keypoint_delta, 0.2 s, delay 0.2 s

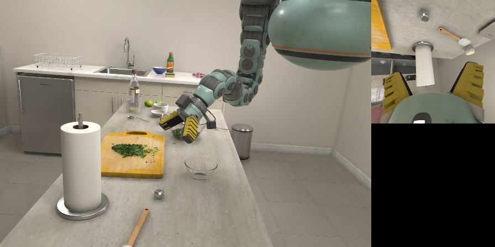R -15 296 852, -58 71 -40, 56 0 -83, 87. Camera 504, 2 29 96, 100 -7 0

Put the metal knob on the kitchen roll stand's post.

R500538500497500504502500496
